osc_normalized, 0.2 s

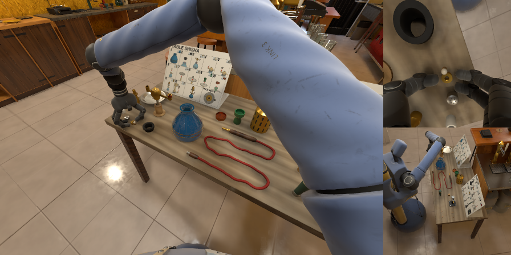R 699 341 3, 0 -1 -100, -58 81 0, 32, tips 0 -28 159, 15 26 160, -15 27 160. Head 2 45. Camera 138 3 539, 71 3 -71, 4 -100 0

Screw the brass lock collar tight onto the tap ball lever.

[0.000, -0.002, -0.020, 0.000, 0.000, 0.000, 0.58, 0.000, 0.000, 0.000, 0.000, 0.000, 0.000, 0.000, 0.000, 0.000, 0.000, 0.000]
